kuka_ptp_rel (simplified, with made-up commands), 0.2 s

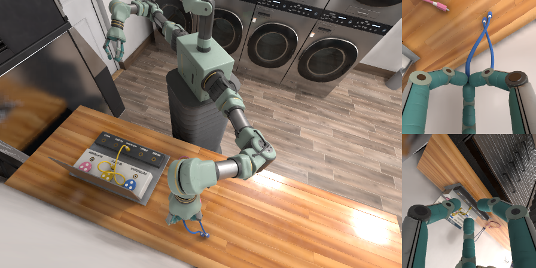R joints 102 90 -79 129 -88 73 44, 400 -302 214, 47 55 -69, -86 47 -20, 29, tips 0 -22 147, 19 11 146, -20 11 147. L joints 128 74 -103 83 -147 138 80, 433 592 236, 14 17 -98, -61 79 5, 4, tips 0 9 133, 10 -6 134, -9 -5 134. Torso joints 478. Base. Camera 468 667 866, -32 -42 -85, -86 50 8

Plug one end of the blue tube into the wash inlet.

R: PTP_REL {A1 0.00, A2 -0.13, A3 0.00, A4 -0.16, A5 -0.01, A6 0.07, A7 -0.03}
R: GRIP(28.4)
L: PTP_REL {A1 11.98, A2 1.82, A3 -8.28, A4 1.86, A5 -2.98, A6 1.93, A7 -8.11}
L: GRIP(0.0)
